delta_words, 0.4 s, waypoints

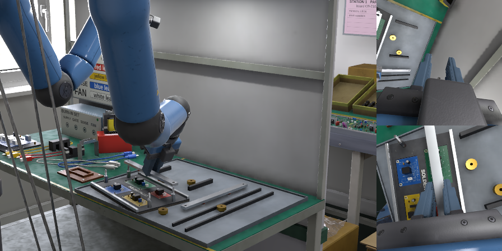R -102 498 1513, -32 84 44, 81 0 59, 18. L -131 227 1683, 30 87 40, 41 -50 76, 29. Base. Camera 572, 0 24 97, 100 0 0

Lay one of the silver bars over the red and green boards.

R down 2 away 2 close 8 L right 1 up 1 tipaway 0 B500500500
